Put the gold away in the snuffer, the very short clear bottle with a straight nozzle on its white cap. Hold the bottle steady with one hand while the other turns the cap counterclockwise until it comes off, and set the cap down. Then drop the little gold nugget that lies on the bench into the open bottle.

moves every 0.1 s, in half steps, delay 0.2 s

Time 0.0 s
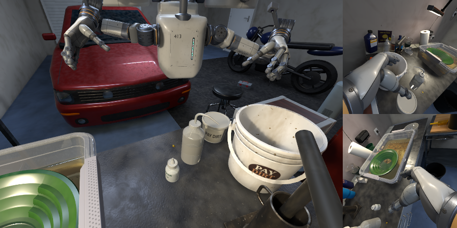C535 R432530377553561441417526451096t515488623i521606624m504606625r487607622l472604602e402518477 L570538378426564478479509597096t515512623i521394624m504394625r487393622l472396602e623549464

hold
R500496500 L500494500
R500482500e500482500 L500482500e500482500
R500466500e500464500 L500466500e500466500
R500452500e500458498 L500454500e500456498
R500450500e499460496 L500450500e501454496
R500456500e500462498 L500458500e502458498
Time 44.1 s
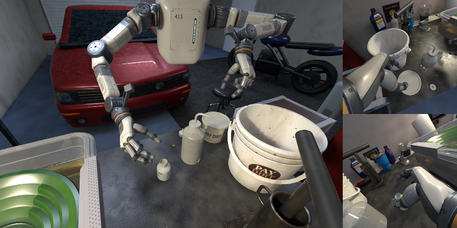C535 R484588332584547474477489403065t515507624i524587626m506587626r490540566l479540559e423540422 L554562383455589490462492592031t515485625i515421626m506456574r490460566l478461560e625512454

L511492502
hold
L500502500500500500500
hold
hold
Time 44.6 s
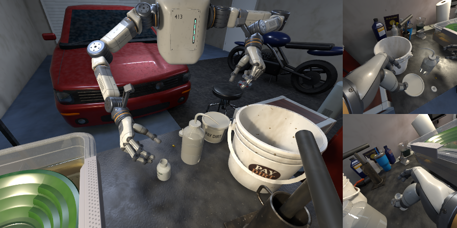C535 R484589332584547474477489403065t515507624i524587626m506587626r490540566l479540559e423540422 L562555386450585483468500595031t515485625i515421626m506456574r490460566l478461560e627510466

L500500500
hold
Rt500498500i499503500m500495498
Rt500492501i496509501m499478490
Rt500486500i494515499m499464472
Rt500484499i493515498m500464460
Rt500489498m501478461
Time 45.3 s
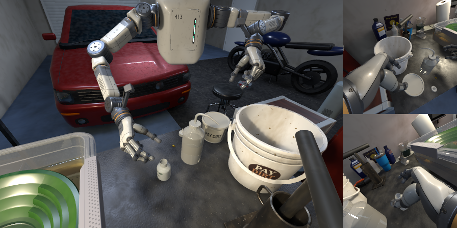C535 R484589332584547474477489403066t515502625i521593626m505573620r490540566l479540559e423540422 L562555387450585483468500595031t515485625i515421626m506456574r490460566l478461560e627510466

hold
hold
Rm500500496
R500498500t500505501i499495501
R503494504503496506500t500511501i499489501
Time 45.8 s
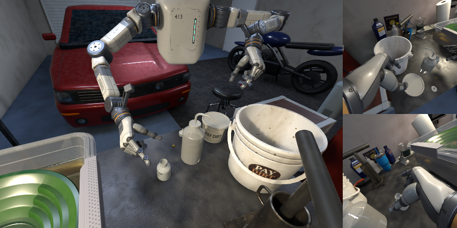C535 R484589332584547474477489403071t515488623i516606624m506543576r490540566l479540559e423540422 L562555386450585483468500595031t515485625i515421626m506456574r490460566l478461560e627510466

R503486507508494513500t501514501i500487501
R506480513512490520500t500512497i500487495
R508478521515488528500t500511492i500487488
R509484527516492532500t501513483i501487483
R514494530516494534500t501510485i501489487
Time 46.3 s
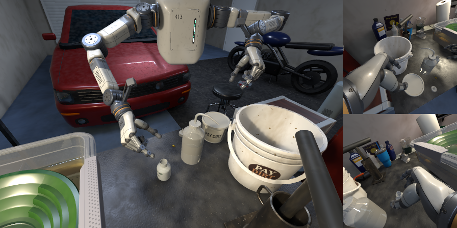C535 R485586334581556481482492402050t515502624i515591624m506544574r490540566l479540559e421533420 L562555386450585483468500595031t515485625i515421626m506456574r490460566l478461560e627510466

R519504535516498534500t501511490i502490494
R521510539513500536500t500511496i501490499
R524520542511504537500t501510499
R528526542509508535500t501509499i501495500
R526534544507512535500t500499500i500499499e530510474
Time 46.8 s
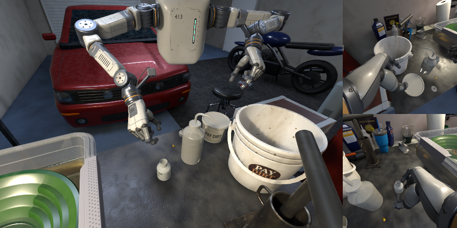C535 R489587345557582494486502401020t517522607i517570608m506544574r490540566l479540559e419521416 L562555387450585483468500595031t515485625i515421626m506456574r490460566l478461560e627510466

R526538544507514535500t500498499i501495498m500500498r500500498l500500499
R526542544504514534500t500499500i500498500m501500500r499500500l500499500
R529550545504514534500t500503500m500500501r499500500
R526556544505514536500t501504500i500500501r500500501
R526560540504514534500t500502499i500497499m499500500
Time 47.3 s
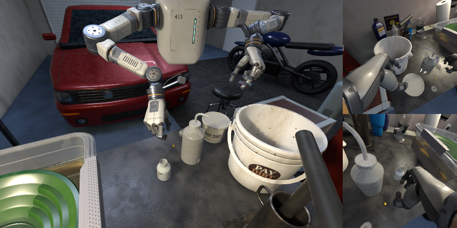C535 R495597357527596494474501404014t517525606i518565607m506543573r490540566l479539559e428525409 L562555387450585483468500595031t515485625i515421626m506456574r490460566l478461560e627510466

R520560531503512528500t500506498i501492497m500500497r500501498l500501498
R514556522504508522500t500501499i500498499m500500499r500501500l500501500
R506544513503506514500t500500501i500502501m500500501l500500501
R503532504501502506500r500500501
R500522500
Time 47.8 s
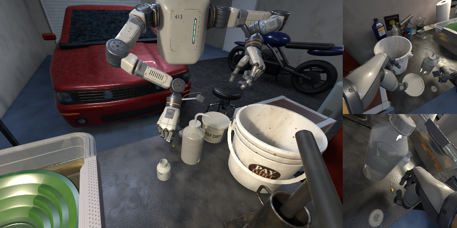C535 R500613366501600496464497407007t517530605i518561606m506543572r490541565l478540558e447535403 L562555386450585483468500595031t515485625i515421626m506456574r490460566l478461560e627510466

R500514500502500502500
R500508500
hold
hold
hold
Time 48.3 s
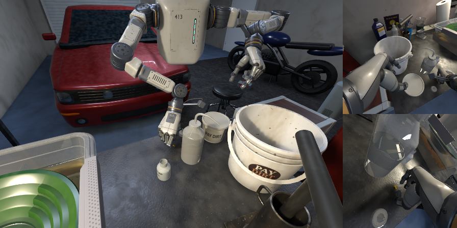C535 R500617366499600497463497407010t517529607i518565608m506543574r490541566l478539560e451538403 L562555387450585483468500595031t515485625i515421626m506456574r490460566l478461560e627510466

R504502499
R508506499
R512512498
R512516498
R508514499
R502510500e509498496
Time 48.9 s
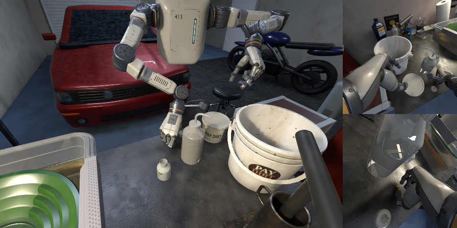C535 R502619365499600497463497407010t517529607i518565608m506543574r490541566l478539560e452539403 L562555387450585483468500595031t515485625i515421626m506456574r490460566l478461560e627510466

R500506502e505494495
hold
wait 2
R500502498
R500504498
hold
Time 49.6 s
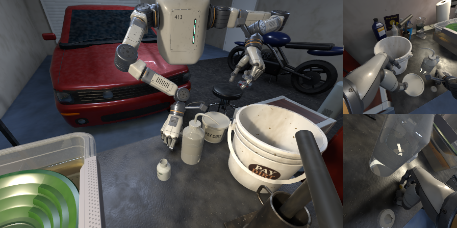C535 R503621365499600497463497407010t517529607i518565608m506543574r490541566l478539560e455540403 L562555387450585483468500595031t515485625i515421626m506456574r490460566l478461560e627510466

hold
R500504500
R500506500
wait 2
R500500500i499500500
R498496500
R496496501
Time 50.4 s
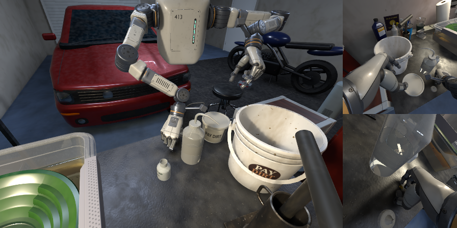C535 R503622365499600497463497407010t517529606i518565608m506543574r490541566l478539560e455540403 L562555387450585483468500595031t515485625i515421626m506456574r490460566l478461560e627510466

R494500501
R496504501
R498508500
hold
hold
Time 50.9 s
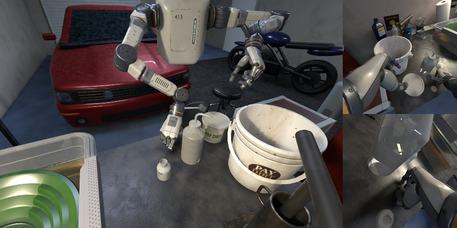C535 R502622365499600497463497407010t517529606i517565608m506543574r490541566l478539560e454540403 L562555387450585483468500595031t515485625i515421626m506456574r490460566l478461560e627510466

hold
Rt501505500i501495500
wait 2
Ri500495500
hold
Rt499497501i500496501
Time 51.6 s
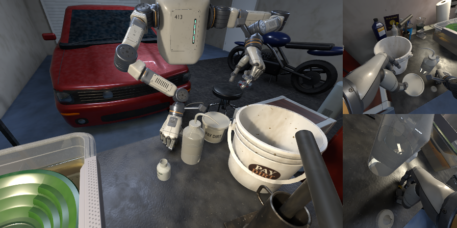C535 R502622365499600497463497407005t518533606i518561607m506543574r490541566l478539560e454540403 L562555387450585483468500595031t515485625i515421626m506456574r490460566l478461560e627510466

Ri501496501
Ri501495500
Rt500498500i500495500
Rt501500500i499500500
Rt501503499i500498499m500500499r500500499l501500499
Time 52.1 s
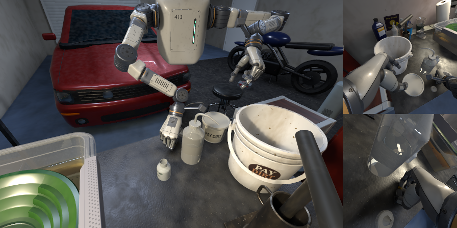C535 R502622365499600497463496407002t517532606i519555608m506543574r490541566l478539560e454540403 L562555387450585483468500595031t515485625i515421626m506456574r490460566l478461560e627510466

Rt500505499m500500497r500500497l501500497
Rt500504499
Rt500503499i501497499m500500497r500500497
Rm500500497r500500497l501500497
Rm500500497
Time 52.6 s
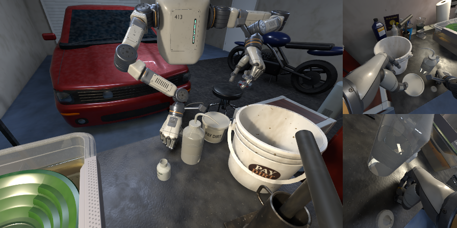C535 R502622365499600497463496407000t518534606i519554607m506543572r490541564l479539557e454540403 L562555387450585483468500595031t515485625i515421626m506456574r490460566l478461560e627510466

Rm500500497r500500497
R500502500m500500497r500500497l500501498
R500498500
R500492500m500501498r500501498
R500484500
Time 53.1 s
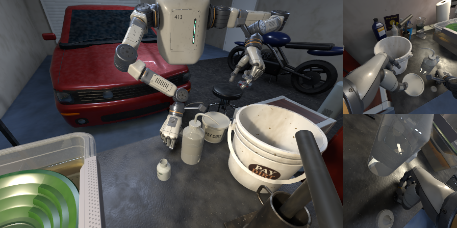C535 R502622365499600497463496407000t518535606i520554607m506543568r490540560l479539554e454540403 L562555387450585483468500595031t515485625i515421626m506456574r490460566l478461560e627510466

R500482500i500496498m500501498l500501499
R500484500
R500478500500498500500r499501499
R498466498
R490454492499492496500
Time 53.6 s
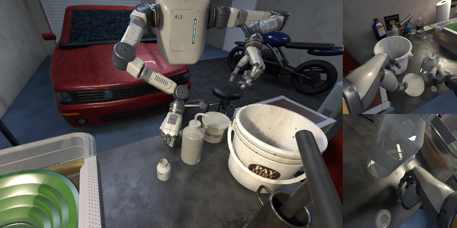C535 R502619365499600497463497407000t518535606i519554608m506544565r490541558l479541553e453538402 L562555387450585483468500595031t515485625i515421626m506456574r490460566l478461560e627510466

R478446482499484492500
R464448468498478488500
R453460458499472484500
R454472448499466486500
R460476440498464490500
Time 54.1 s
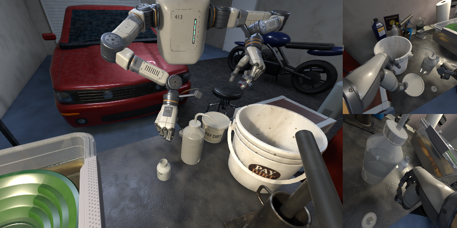C535 R499607362503600496471497404000t518535606i519554608m506544564r490542557l478541552e442529402 L562555387450585483468500595031t515485625i515421626m506456574r490460566l478461560e627510466

R475476431497464496500
R494478426497466505500
R508480425496468511500
R517486428497468515500
R517496440497468515500
